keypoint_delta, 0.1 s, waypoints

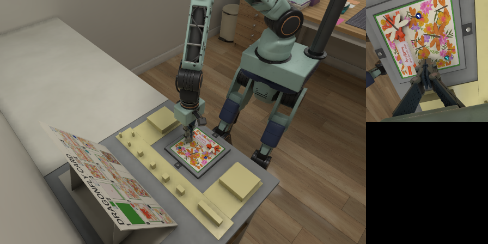R 21 749 608, 0 100 0, -72 0 -69, 0. Base. Camera 778, 0 74 68, 100 0 0

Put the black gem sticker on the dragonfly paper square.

R511487495501499503495499497 B500500500
